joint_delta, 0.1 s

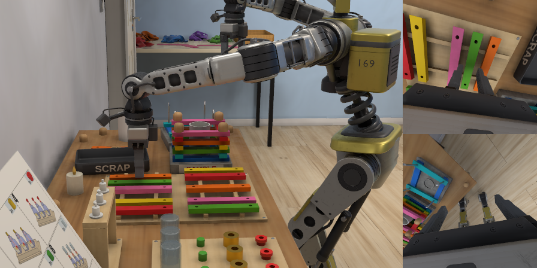R joints 104 20 -85 97 -76 98 -101, 402 -30 243, 0 0 -100, 0 -100 0, 110. L joints 59 90 -74 79 93 -76 22, 338 597 52, 0 0 -100, 55 -83 0, 32. Torso joints 370. Base. Camera -416 1614 509, 48 -83 -28, -87 -50 1

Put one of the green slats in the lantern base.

L482490487489504531497500
